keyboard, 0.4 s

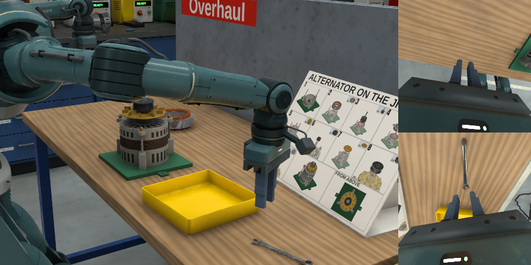R 133 444 943, -1 100 1, -55 0 -84, 26. L -368 349 1693, 0 100 0, 52 0 -86, 14. Base. Camera 547, 0 31 95, 100 -1 0

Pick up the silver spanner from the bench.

R> d29 f38 s36 e8
